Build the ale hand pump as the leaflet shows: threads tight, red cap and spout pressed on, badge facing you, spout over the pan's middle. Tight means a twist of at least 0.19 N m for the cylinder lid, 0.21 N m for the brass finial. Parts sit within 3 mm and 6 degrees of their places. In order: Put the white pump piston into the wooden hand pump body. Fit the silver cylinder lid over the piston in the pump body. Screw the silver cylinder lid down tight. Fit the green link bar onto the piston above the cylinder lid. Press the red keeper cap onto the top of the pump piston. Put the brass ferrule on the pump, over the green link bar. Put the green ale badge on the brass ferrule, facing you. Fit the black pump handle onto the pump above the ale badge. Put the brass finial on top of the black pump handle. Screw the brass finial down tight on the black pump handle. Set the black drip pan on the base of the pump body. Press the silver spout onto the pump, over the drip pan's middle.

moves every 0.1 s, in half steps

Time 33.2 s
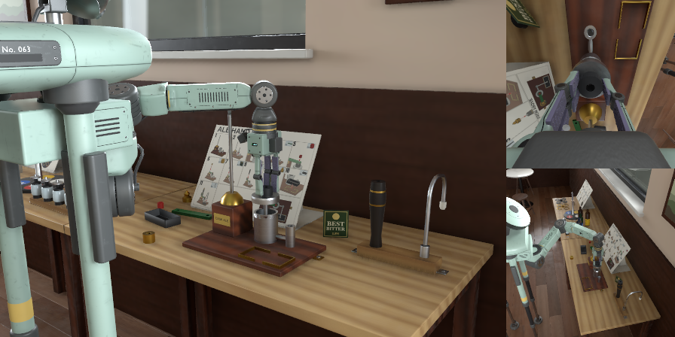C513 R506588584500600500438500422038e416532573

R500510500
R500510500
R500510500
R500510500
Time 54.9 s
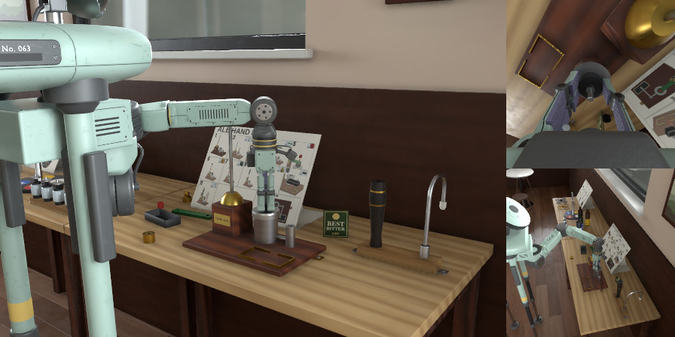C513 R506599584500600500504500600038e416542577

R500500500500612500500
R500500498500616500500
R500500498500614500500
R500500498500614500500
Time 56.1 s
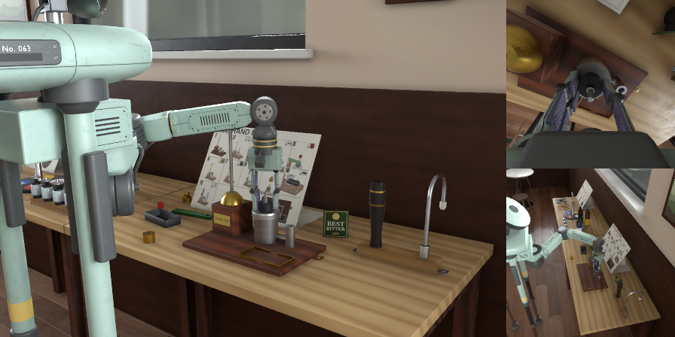C513 R506599584500600501597500478038e417550578

hold
hold
R500500500500500500500
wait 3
R498500500500500500520
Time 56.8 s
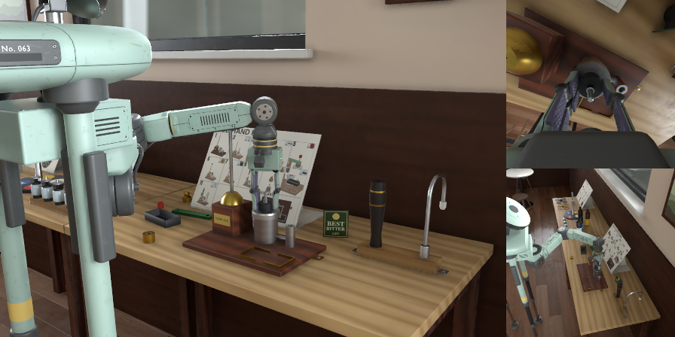C513 R506599584500600500597500477038e417551578

hold
hold
hold
hold
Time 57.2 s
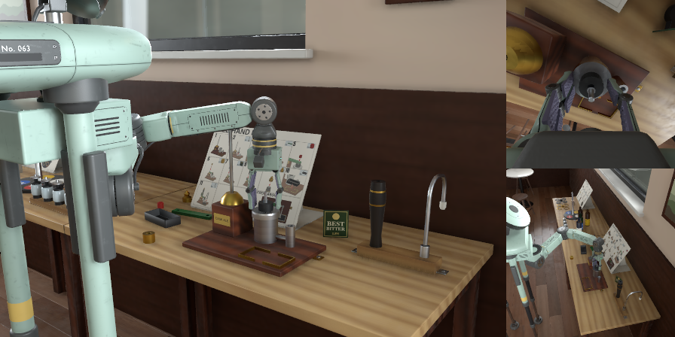C513 R506599584500600500597500477058e416551578

hold
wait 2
R500494498
R498486498
R498474498
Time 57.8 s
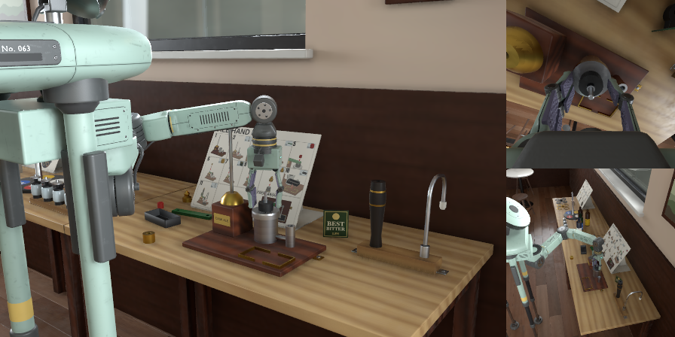C513 R506597584500600500597500477058e417550578

R498462500
R492452497e495450490
R483448492498496500494e483444486
R467448487498490500500e469456485
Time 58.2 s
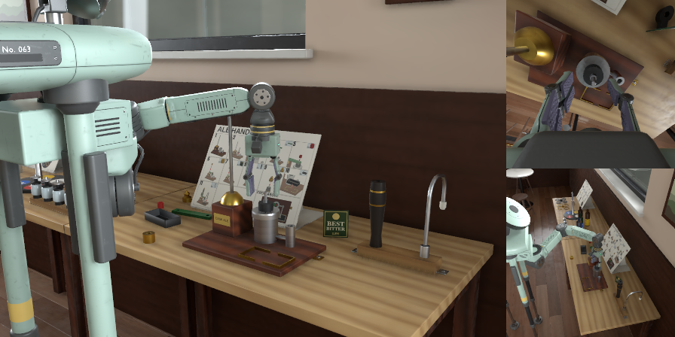C513 R504588583500600500597500478058e415542576

R452454480498484500500
R432464472496480502500
R417472467496474502500
R407476464496472502500
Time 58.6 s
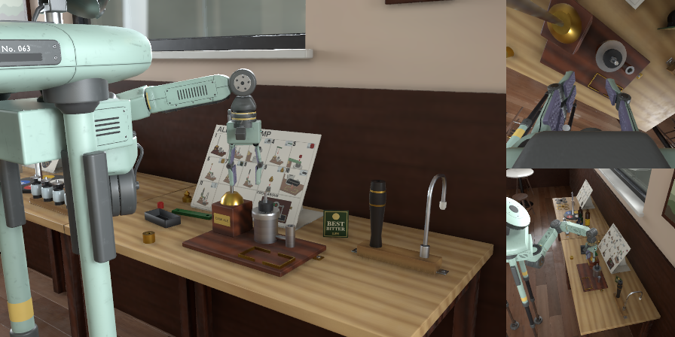C513 R491580577500600498600499492052e402537572

R403478463494470501500
R406484470494470499500
R413492482494468499500
R429504506494468501500
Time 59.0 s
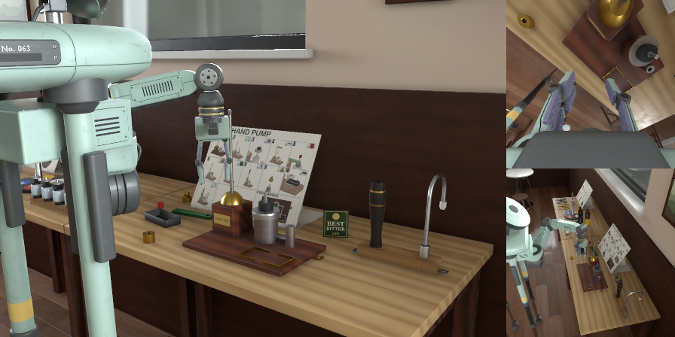C513 R471576571502600496599499514052e383536563

R445514531494470501500
R465528557494470499500
R479536576496470500500
R488544591496470500500
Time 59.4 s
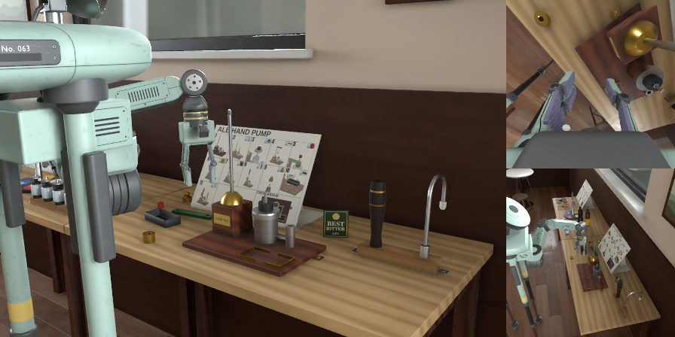C513 R463581582504600492593499536052e376540561

R494546596496470500500
R493548600496468498500
R495550602498468498500
R495550602498470498500
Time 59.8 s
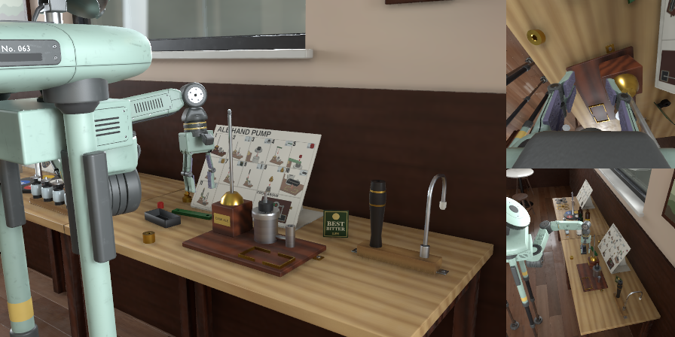C513 R461591603507599489583500556052e380546564

R495548600500470498500
R495546598500470498500
R495548598500470498500
R496546596500470496500
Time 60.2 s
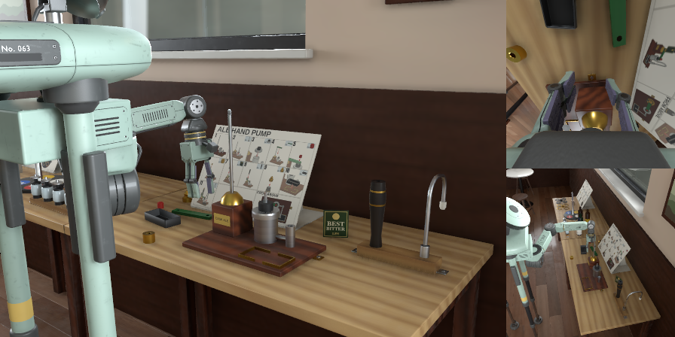C513 R459601624511599489568501573052e387551569

R496544590500472496500
R497536580500476498500
R499530562500480498500
R498520544502486498500
